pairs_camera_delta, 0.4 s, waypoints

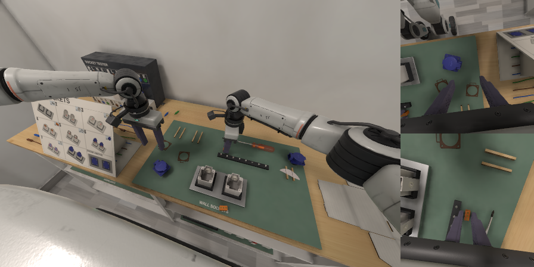R 123 68 627, 0 67 74, 20 -72 66, 22. L -191 43 543, 0 68 73, -95 -22 20, 68. Base. Camera 544, 0 -68 -74

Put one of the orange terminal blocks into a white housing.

R: position x=+0 y=-1 z=+0 rotation rx=-0.3 ry=+0.1 rz=+0.0 grip=-6 | L: position x=+0 y=+0 z=+1 rotation rx=+0.1 ry=+0.0 rz=-0.3 | base forward=+0 left=+0 turn_left=+0.0
